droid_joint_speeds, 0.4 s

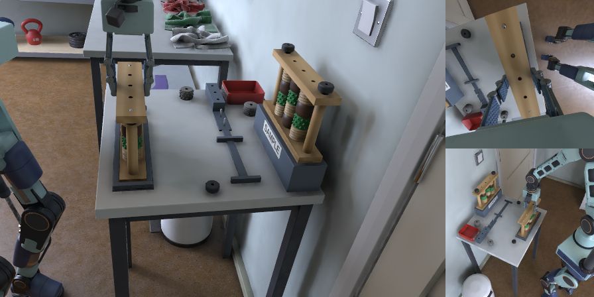R joints 17 22 31 120 -17 42 -89, 430 65 175, 0 0 -100, -92 -39 0, 55. Torso joints 417. Camera 726 -631 541, -9 82 -57, 98 19 11

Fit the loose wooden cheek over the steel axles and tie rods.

[-0.02, 0.04, -0.02, 0.01, -0.04, -0.05, 0.03, 0.68, 0.000]
